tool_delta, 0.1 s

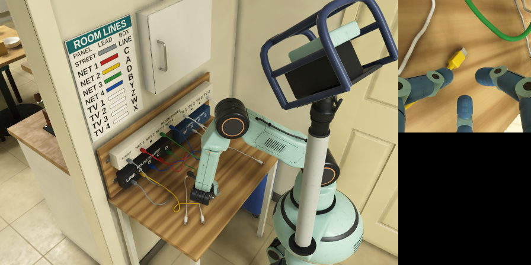R 41 1142 997, 15 65 75, 93 -34 11, 28, tips 0 -22 147, 19 11 146, -19 11 146. Base. Camera 1200, 0 64 76, 100 1 0

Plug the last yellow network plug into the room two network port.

R511498527502502498501t500500500i500500500m500500500 B500500500
